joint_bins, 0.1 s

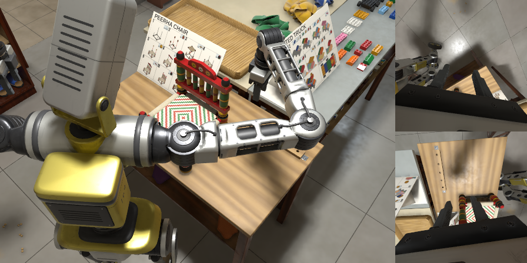R joints 102 83 -90 103 94 -102 138, 376 -436 1074, 0 0 -100, -89 46 0, 44. L joints 130 83 -117 115 -80 99 -55, 349 379 1079, 0 0 -100, 100 6 0, 54. Torso joints 457. Base. Camera -456 -288 1899, 62 4 -78, 7 -100 0

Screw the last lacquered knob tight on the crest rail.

done
